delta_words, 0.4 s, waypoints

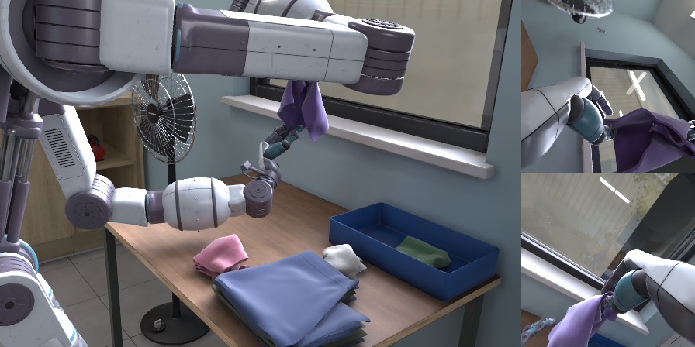R 129 134 1386, 38 89 26, 73 -46 51, 3, tips 16 42 154, 30 63 155, 6 68 156. L 106 330 1441, 70 -67 25, 34 -1 -94, 24, tips 21 -36 153, 30 -81 154, 6 -81 154. Base. Camera 619, 1 31 95, 100 -2 0

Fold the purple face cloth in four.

R right 0 tipaway 0 close 3t506513497i500494498m500495498 L right 0 close 12t500494500i500506500m500506500 B500500500
